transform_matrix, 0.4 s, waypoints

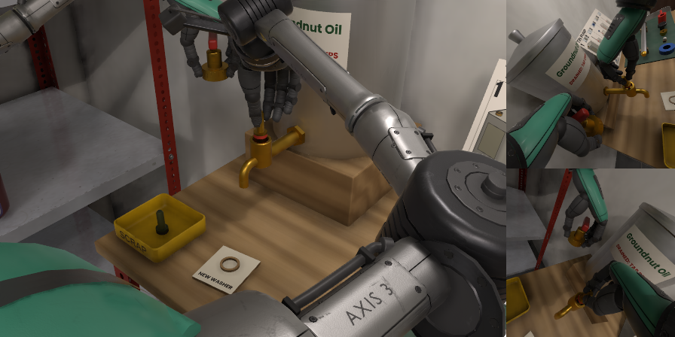R 600 44 207, 5 7 -100, 92 38 7, 2, tips 15 38 124, 21 54 126, 4 56 125, -13 49 122, -28 51 109. L 661 169 230, 0 -1 -100, -56 83 -1, 36, tips 16 -22 124, 21 -72 125, 4 -73 125, -12 -67 122, -28 -70 110. Camera 35 -337 554, 69 48 -54, 56 -83 -2
right matrix: -0.385 0.922 0.050 0.600 0.922 0.381 0.067 0.044 0.043 0.072 -0.996 0.207; gripper: 0.002; thumb: 0.015 0.038 0.124; index: 0.021 0.054 0.126; middle: 0.004 0.056 0.125; ring: -0.013 0.049 0.122; little: -0.028 0.051 0.109
left matrix: -0.831 -0.557 0.002 0.661 -0.557 0.831 -0.008 0.169 0.003 -0.008 -1.000 0.230; gripper: 0.036; thumb: 0.016 -0.022 0.124; index: 0.021 -0.072 0.125; middle: 0.004 -0.073 0.125; ring: -0.012 -0.067 0.122; little: -0.028 -0.070 0.110

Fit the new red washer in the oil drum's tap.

right matrix: -0.385 0.921 0.049 0.600 0.922 0.382 0.066 0.045 0.042 0.071 -0.997 0.189; gripper: 0.001; thumb: 0.017 0.050 0.121; index: 0.021 0.047 0.124; middle: 0.004 0.051 0.123
left matrix: -0.831 -0.557 0.002 0.661 -0.557 0.830 -0.008 0.169 0.003 -0.008 -1.000 0.231; gripper: 0.021; thumb: 0.018 -0.050 0.116; index: 0.020 -0.055 0.120; middle: 0.005 -0.061 0.121
